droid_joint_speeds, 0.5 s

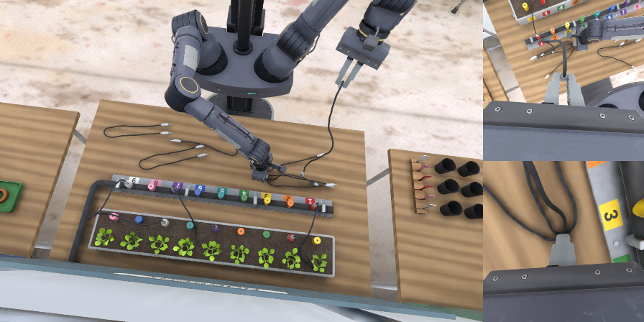R joints -10 81 38 68 -63 52 -9, 519 152 819, 7 23 -97, 96 -27 0, 0. L joints -29 -5 -18 73 -15 93 -22, 397 290 1322, 34 -16 -93, -43 -90 0, 11. Torso joints 543. Base. Camera 891 38 1957, -35 1 -94, -10 99 5

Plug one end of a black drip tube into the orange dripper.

[0.00, 0.00, 0.00, 0.00, 0.00, 0.00, 0.00, 1.00, -0.01, -0.06, 0.02, 0.02, -0.02, 0.03, 0.01, 1.00, 0.000, 0.000, 0.000, 0.000]
